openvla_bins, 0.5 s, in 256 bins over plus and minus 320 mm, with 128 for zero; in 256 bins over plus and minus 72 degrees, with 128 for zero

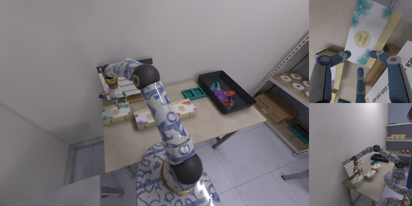R -245 4 812, 2 70 71, -11 -71 70, 52, tips 0 -35 147, 29 17 147, -29 17 147. Base. Camera 775, 0 -62 -78

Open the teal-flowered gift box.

114 125 130 127 118 117 89 128 128 128 128 128 128 128 128 128 128 128 128
